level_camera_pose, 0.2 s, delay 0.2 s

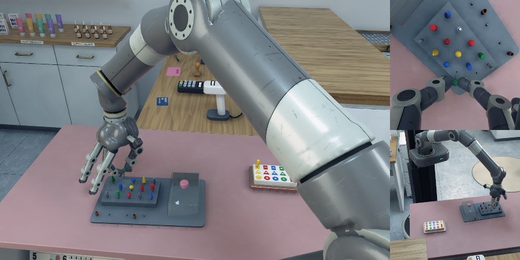R -207 613 728, 0 100 0, -74 0 -68, 7, tips 0 -17 176, 30 112 167, 0 14 178, -30 112 167. Base. Camera 697, 1 55 84, 100 -1 0
R448653432500600500426500432007t500500500i500500500m500500500r500500500 B500500500

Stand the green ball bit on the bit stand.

R468645433500600500421500439000t500508497i500487508m500488495r500487508
